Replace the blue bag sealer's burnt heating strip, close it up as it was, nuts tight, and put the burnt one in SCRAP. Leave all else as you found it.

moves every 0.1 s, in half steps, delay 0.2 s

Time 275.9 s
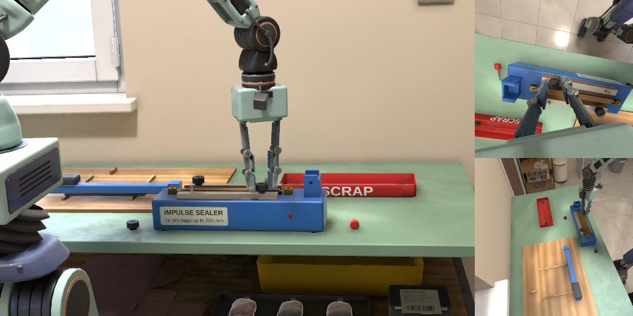C515 R507606617500600500412500453030e454474584

R500500500500388500500
R500500500502388500500
R500500498502390500500
R500500498502398500500
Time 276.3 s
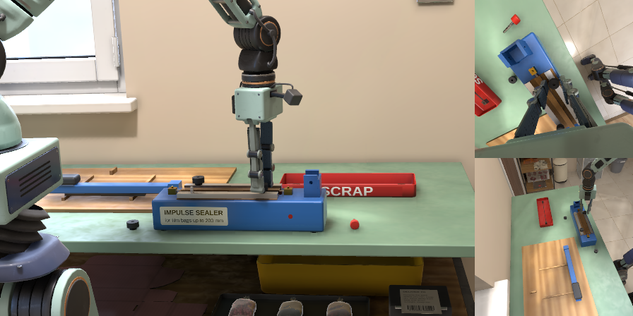C515 R507606617500600500478500403030e458476577

R500500500502428500500
R500500500500466500486
R500502502500488500500
R500502502500494500500
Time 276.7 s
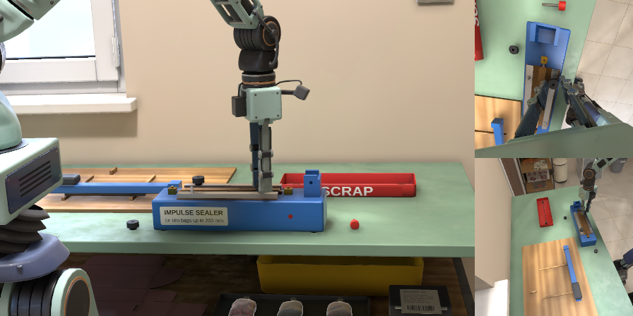C515 R507606617500600500530500405030e461477572

hold
hold
R500502498500500500500
R500502498500500500492
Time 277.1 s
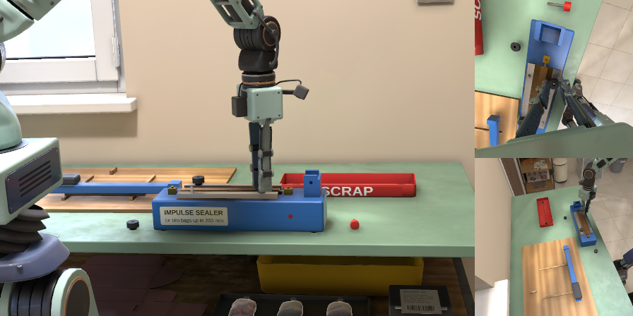C515 R507606617500600500533500406022e461477571

hold
hold
R500502498500546500500
R500502498498594500500
R500502498498612502500
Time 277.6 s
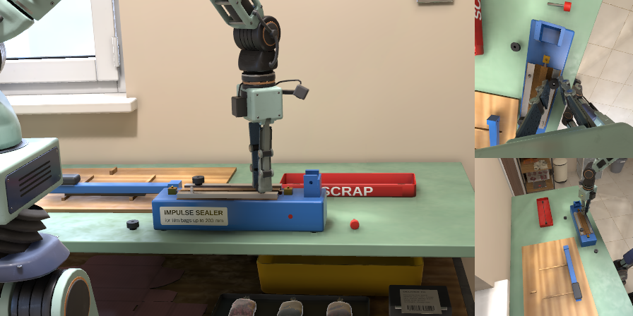C515 R507606617500600500529500404022e460477572

R500502498498614502500
R500502500498612500500
R500502500496612500500
R500502500496612502500
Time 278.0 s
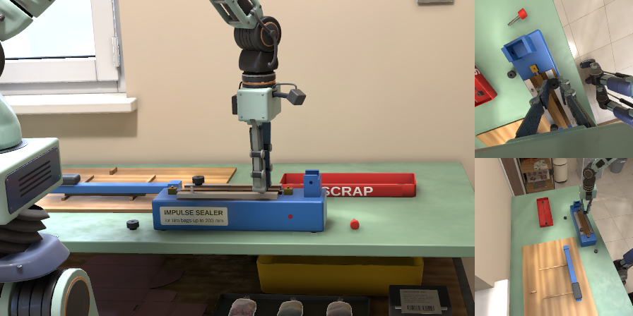C515 R507606617500600501450501413022e456475579

R500502500498612502500
R500502500498612500500
R500502500498612500500
R500502500498614502500
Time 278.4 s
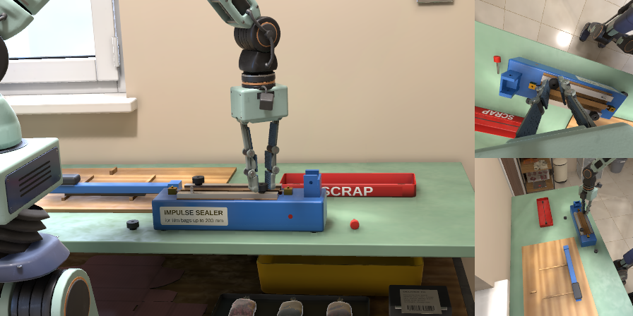C515 R506606617500600501402500479022e452474587

R502502500498612502500e480508544
R502502500498610502500
R502502500498610502500
R502504500498614502500
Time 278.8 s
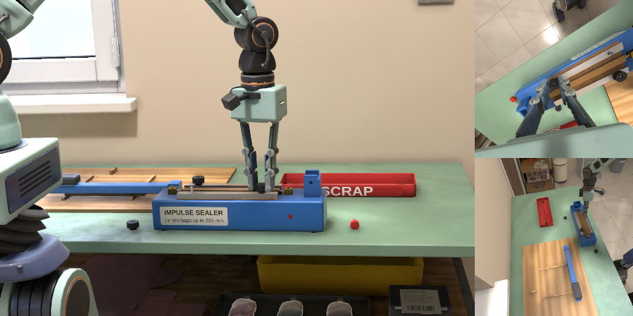C515 R506606617500600501419500559022e447475595

R502504500498614500500
R502504500498612500500
R502504500498610500500
R504504500496612500500
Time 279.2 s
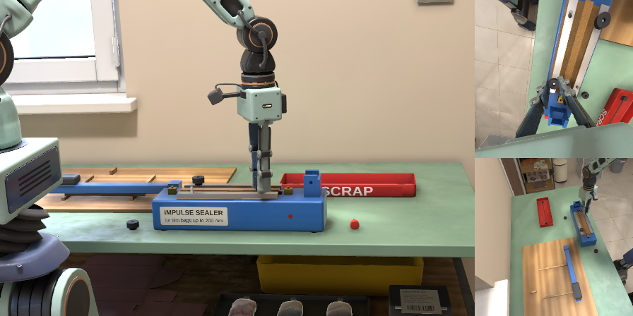C515 R506606617500600501489499599022e443477602

R504504498496614502500
R504504498498612500500
R502504498498612500500
R502504498496612500500
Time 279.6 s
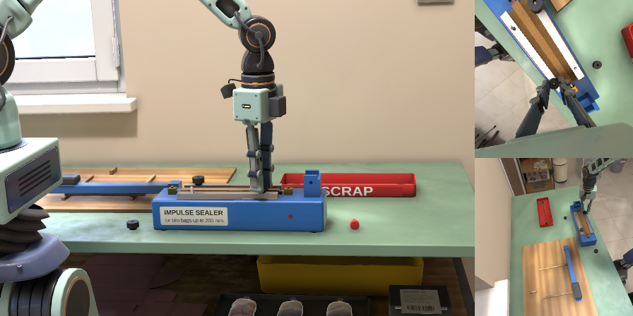C515 R506606617500600501567500574022e439480609

R502504498496612500500
R502504498496610502500
R502504498498606502500
R502504498498572500500
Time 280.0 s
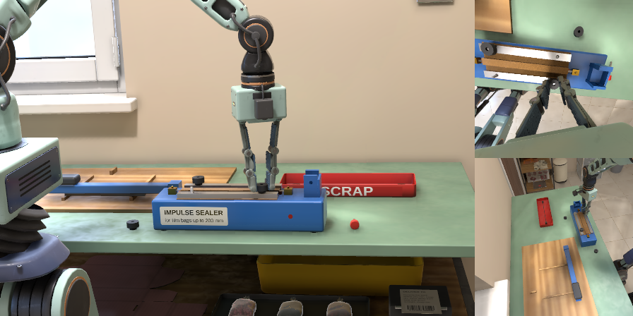C515 R506606617500600501600500500022e435485616

R502504498498526500510
R502504498498466500508
R500502498500414500500e512488483
R500500500502390500500
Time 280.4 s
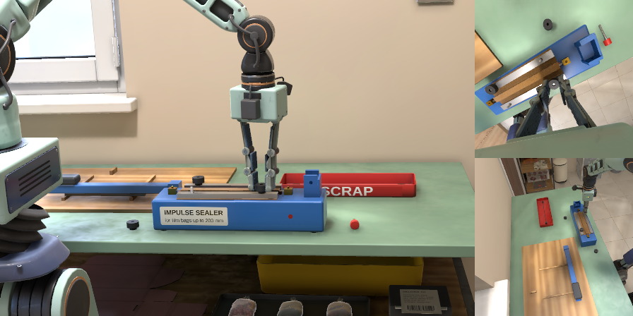C515 R507606617500600500592500462027e435486618

R500500498500388500500
R500500500500388500500
R498500500502388500500
R500498500502388500500
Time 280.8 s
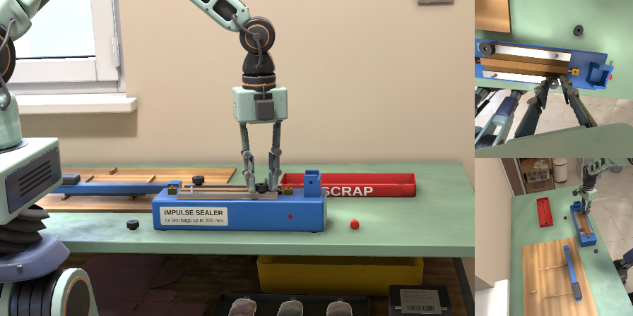C515 R507607617500600500592500539030e438482612

R500498500502390500500
R500500502502390500500
R498500500500390500500
R500500500502390498500
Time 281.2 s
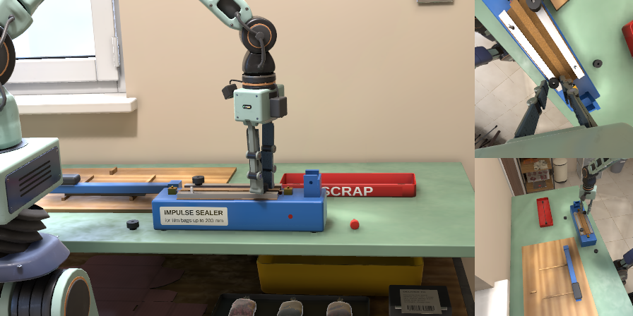C515 R507606617500600500532500595030e442478604

R500500500502388500500
R500500498500386500500
R500498500500388500500
R498500500502390500500
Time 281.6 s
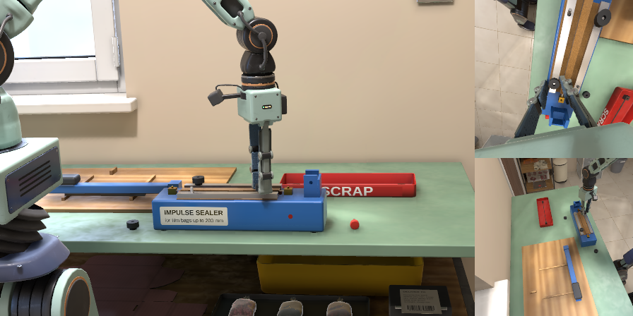C515 R507607617500600500451500587030e446476597

R500500500502388500500
R502500500502390500500
R500498502502388500500
R500498500500388500500
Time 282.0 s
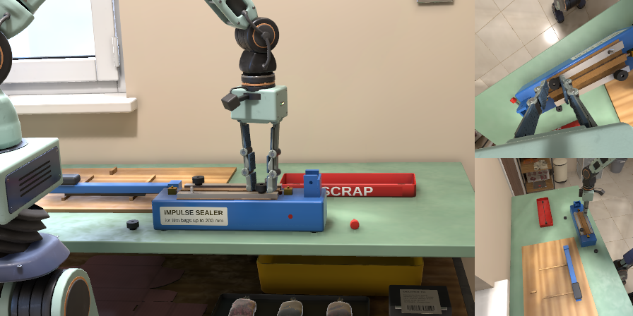C515 R506607617500600500403500523030e451475589

R500500498500388500500
R500502500502390500500
R500500500502390500500
R500500500502388500500
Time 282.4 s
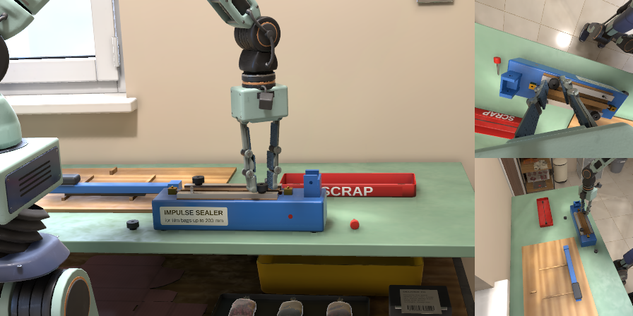C515 R507606617500600500418500443030e455475582

R500500500502388500500
R500500500502390500500
R498500500502396500500e514506475
R500500500500428500500
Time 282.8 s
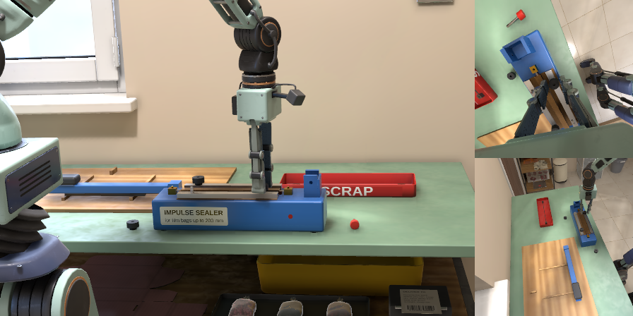C515 R507606617500600500487500401030e459476574

R500500500500466500486
R500500500500488500500
R500502500500496500500
R500502498500498500500
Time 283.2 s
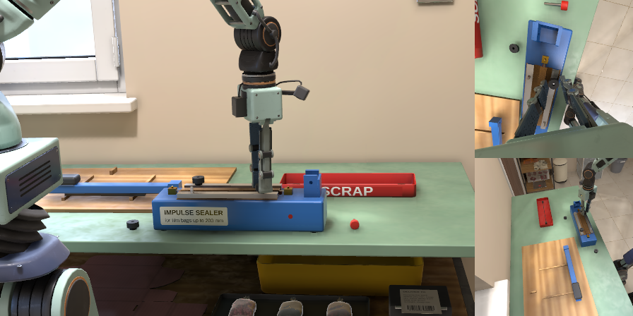C515 R507606617500600500532500405025e460477573

hold
hold
R500502498500548500492
R500502498500594500500
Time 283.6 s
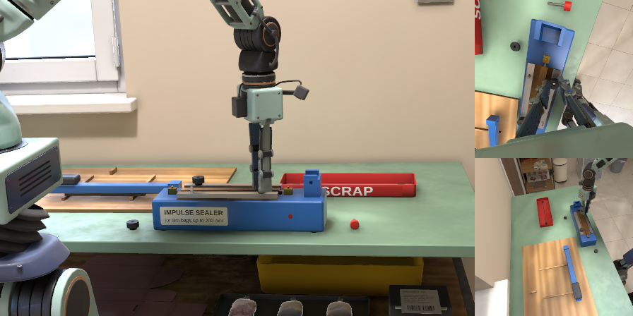C515 R507607617500600500533500406022e461477572

R500502498498612500500
R500502498498614500500
R500502500498612500500
R500502500498612502500
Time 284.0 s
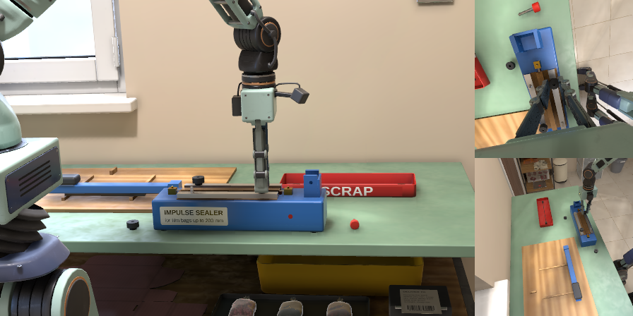C515 R507606617500600501469501405022e457475578

R500502500498610502500
R500502500496612502500
R500502500496614502500
R500502500498614502500
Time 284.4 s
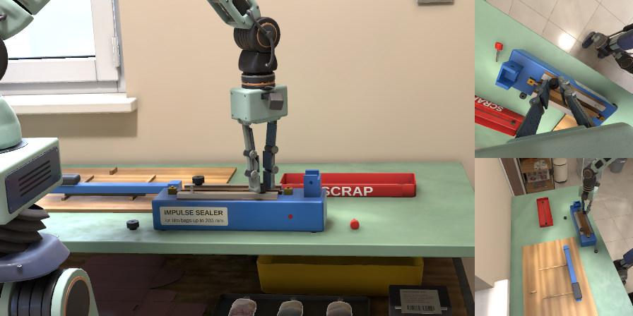C515 R506606617500600501409501459022e453474586

R500502500498612502500
R502502500498612502500
R502502500498612502500
R502502500498612500500
